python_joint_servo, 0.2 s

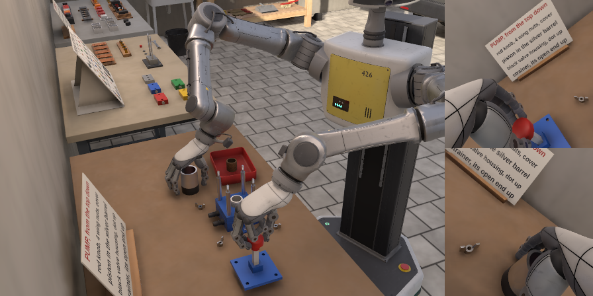R joints 109 50 -118 94 -108 55 -83, 683 -183 21, 0 0 -100, 93 -37 0, 71, tips 12 7 134, 25 94 136, 6 95 135, -11 95 131. L joints 98 58 -97 91 83 -43 39, 787 198 122, 0 0 -100, -93 37 0, 28, tips 15 -27 134, 26 -71 135, 7 -71 135, -11 -47 60. Torso joints 616. Camera 1304 718 785, -55 -66 -51, -75 66 -5
right.servo_j([1.901, 0.864, -2.053, 1.637, -1.881, 0.953, -1.441])
right.gripper.move(0.071)
right.move_thumb(0.012, 0.007, 0.134)
right.move_index(0.025, 0.094, 0.136)
right.move_middle(0.006, 0.095, 0.135)
right.move_ring(-0.011, 0.095, 0.131)
left.servo_j([1.704, 1.009, -1.689, 1.587, 1.455, -0.757, 0.683])
left.gripper.move(0.028)
left.move_thumb(0.015, -0.027, 0.134)
left.move_index(0.026, -0.071, 0.135)
left.move_middle(0.007, -0.071, 0.135)
left.move_ring(-0.011, -0.047, 0.060)
torso.move(0.616)

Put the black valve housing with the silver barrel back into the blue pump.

right.gripper.move(0.061)
right.move_thumb(0.013, 0.013, 0.134)
right.move_index(0.025, 0.090, 0.136)
right.move_middle(0.006, 0.090, 0.135)
right.move_ring(-0.011, 0.090, 0.131)
left.servo_j([1.704, 1.009, -1.688, 1.587, 1.456, -0.757, 0.682])
left.gripper.move(0.013)
left.move_thumb(0.014, -0.061, 0.122)
left.move_index(0.023, -0.053, 0.129)
left.move_middle(0.006, -0.056, 0.129)
